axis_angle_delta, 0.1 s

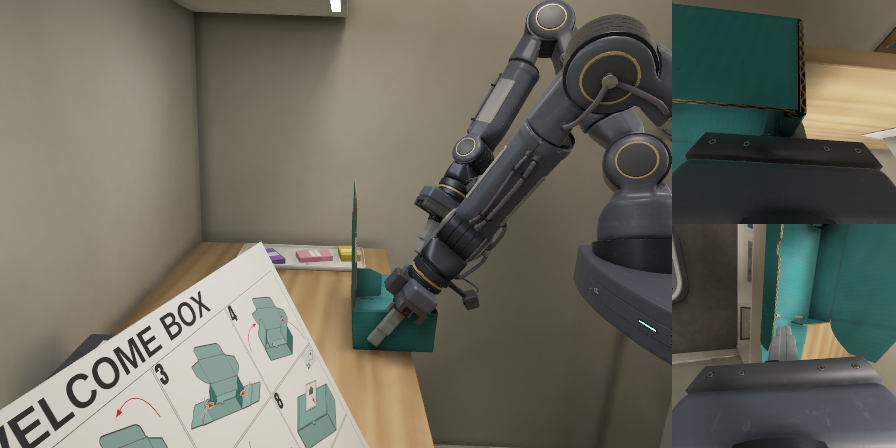R 449 -261 911, 48 24 -84, 85 10 52, 0. L 573 -44 828, 58 -5 -81, 9 100 0, 9. Base. Camera 708 711 1222, -8 -96 -26, -100 7 4

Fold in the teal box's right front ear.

right position: -4.0 -1.6 -1.9; rotation: -0.05 0.09 0.99 6.1
left position: 0.0 0.0 0.0; rotation: 0.70 0.20 0.69 0.1; gripper: 0.4
base: 0.0 0.0 0.0
